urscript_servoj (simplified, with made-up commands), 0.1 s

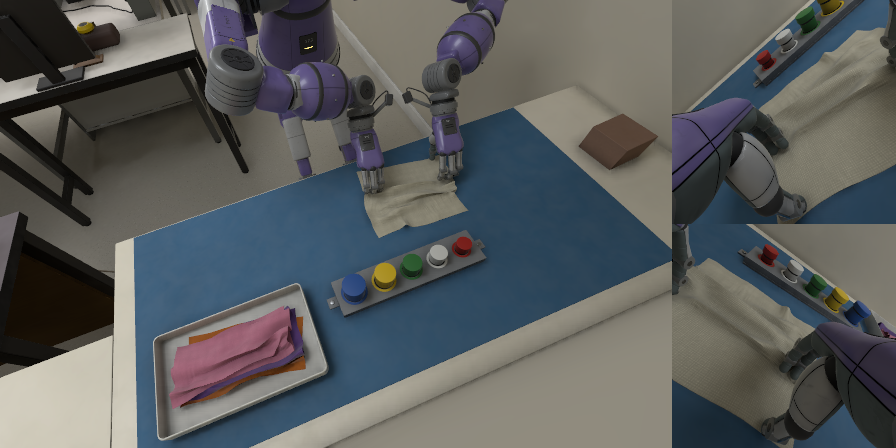R joints 115 11 -119 112 -138 83 -57, 447 26 15, 0 0 -100, 99 -15 1, 58, tips 15 11 124, 21 83 125, 4 83 125, -13 84 121. L joints 83 63 -81 121 31 -57 63, 479 201 15, 1 0 -100, -99 15 -1, 58, tips 14 -10 124, 21 -83 125, 4 -84 125, -12 -84 121. Torso joints 409. Base. Camera 955 -207 674, -53 12 -84, 35 93 -9
right: servoj([2.0071, 0.1929, -2.0682, 1.9534, -2.4164, 1.4492, -0.9862])
right: rq_move(102)
right: set_thumb([0.015, 0.011, 0.124])
right: set_index([0.021, 0.083, 0.125])
right: set_middle([0.004, 0.083, 0.125])
right: set_ring([-0.013, 0.084, 0.121])
left: servoj([1.4433, 1.0993, -1.4157, 2.1040, 0.5367, -1.0029, 1.1019])
left: rq_move(101)
left: set_thumb([0.014, -0.010, 0.124])
left: set_index([0.021, -0.083, 0.125])
left: set_middle([0.004, -0.084, 0.125])
left: set_ring([-0.012, -0.084, 0.121])
set_torso([0.409])
set_base([0.000, 0.000, 0.0000])

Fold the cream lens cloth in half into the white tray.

right: servoj([2.0031, 0.1910, -2.0717, 1.9488, -2.4194, 1.4475, -0.9851])
right: rq_move(106)
right: set_thumb([0.015, 0.013, 0.124])
right: set_index([0.021, 0.081, 0.125])
right: set_middle([0.004, 0.081, 0.125])
right: set_ring([-0.013, 0.081, 0.121])
left: servoj([1.4377, 1.0972, -1.4174, 2.1010, 0.5259, -0.9990, 1.1073])
left: rq_move(106)
left: set_thumb([0.015, -0.013, 0.124])
left: set_index([0.021, -0.081, 0.125])
left: set_middle([0.004, -0.081, 0.125])
left: set_ring([-0.012, -0.082, 0.121])
